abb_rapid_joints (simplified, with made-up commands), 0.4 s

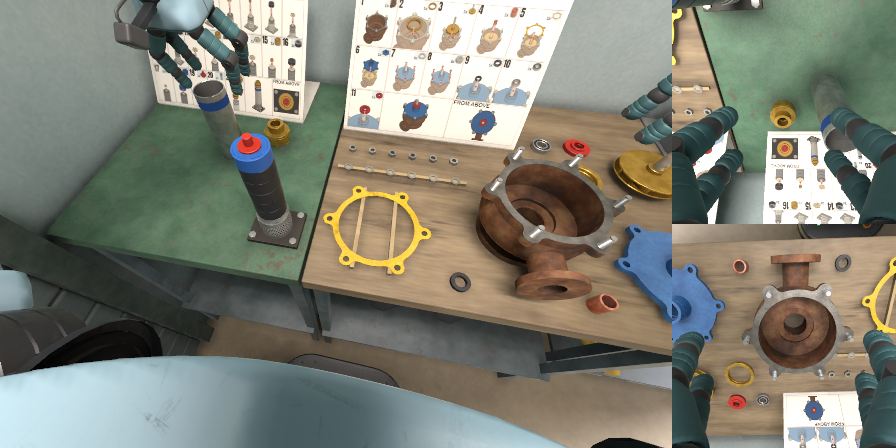R joints 136 61 -101 99 -62 115 132, 402 -299 1120, 0 0 -100, 0 100 0, 112, tips 19 -66 131, 19 66 131, -19 66 131, -19 -66 131. L joints 112 61 -83 103 99 -103 -48, 478 276 1064, 22 -3 -97, 2 100 -2, 66, tips 19 41 131, 19 -41 131, -19 -41 131, -19 41 131. Torso joints 602. Base. Camera 120 14 1288, 52 11 -85, 21 -98 0
T_ROB_R: MoveAbsJ [136.1,60.9,-101.0,99.1,-62.3,115.1,132.2], v10, fine, tool0;
T_ROB_R: g_MoveTo 111.7;
T_ROB_R: Set_thumb [18.6,-65.9,131.1];
T_ROB_R: Set_index [18.6,65.7,131.2];
T_ROB_R: Set_middle [-18.6,65.7,131.2];
T_ROB_R: Set_ring [-18.6,-65.7,131.2];
T_ROB_L: MoveAbsJ [111.9,61.0,-82.6,102.7,98.8,-102.7,-48.0], v10, fine, tool0;
T_ROB_L: g_MoveTo 66.3;
T_ROB_L: Set_thumb [18.6,41.4,131.1];
T_ROB_L: Set_index [18.6,-41.1,131.1];
T_ROB_L: Set_middle [-18.6,-40.7,130.7];
T_ROB_L: Set_ring [-18.6,40.8,131.1];
Set_torso [602.4];
Set_base [0.0,0.0,0.0];

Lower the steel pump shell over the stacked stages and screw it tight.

T_ROB_R: MoveAbsJ [136.2,60.9,-101.0,99.1,-62.2,115.1,132.3], v10, fine, tool0;
T_ROB_L: MoveAbsJ [106.8,48.6,-87.3,69.0,97.3,-109.0,-31.7], v400, fine, tool0;
T_ROB_L: g_MoveTo 66.6;
T_ROB_L: Set_thumb [18.5,41.4,130.5];
T_ROB_L: Set_index [18.6,-41.8,130.7];
T_ROB_L: Set_middle [-18.6,-40.9,130.7];
T_ROB_L: Set_ring [-18.6,40.7,131.0];
